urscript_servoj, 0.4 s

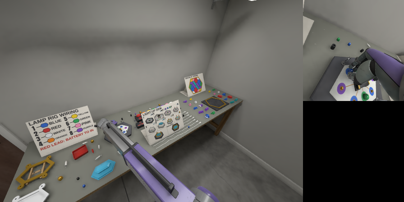R joints -34 82 251 -32 -61 60, 764 386 908, 0 -1 -100, 96 -27 0, 7, tips 15 35 122, 24 58 122, 6 58 123, -8 29 65, -18 30 58. Torso joints 706. Base. Camera 42 154 1703, 80 -17 -57, -21 -98 0
servoj([-0.5877, 1.4388, 0.251, -0.5555, -1.0603, 1.0475])
rq_move(235)
set_thumb([0.015, 0.035, 0.122])
set_index([0.024, 0.058, 0.122])
set_middle([0.006, 0.058, 0.123])
set_ring([-0.008, 0.029, 0.065])
set_little([-0.018, 0.030, 0.058])
set_torso([0.706])
set_base([0.000, 0.000, 0.0000])

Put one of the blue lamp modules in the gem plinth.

servoj([-0.5908, 1.4608, 0.239, -0.5426, -1.0711, 1.0310])
rq_move(200)
set_thumb([0.015, 0.028, 0.122])
set_index([0.024, 0.068, 0.123])
set_middle([0.006, 0.066, 0.123])
set_ring([-0.008, 0.029, 0.067])
set_little([-0.017, 0.030, 0.059])
